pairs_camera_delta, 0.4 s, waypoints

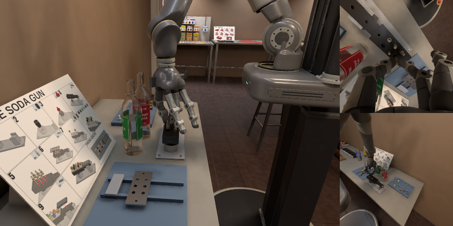R -6 17 785, 4 94 34, 67 23 -71, 2, tips 0 -13 175, 30 97 176, 0 12 177, -30 102 174. Base. Camera 451, 2 -92 -39

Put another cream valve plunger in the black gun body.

position x=-3 y=+3 z=+3 rotation rx=-1.4 ry=+0.1 rz=-0.4 grip=-2 thumb thumb_x=+0 thumb_y=+15 thumb_z=-7 index index_x=+0 index_y=+0 index_z=+0 middle middle_x=+0 middle_y=-25 middle_z=-12 ring ring_x=+0 ring_y=+6 ring_z=-4 | base forward=+0 left=+0 turn_left=+0.0
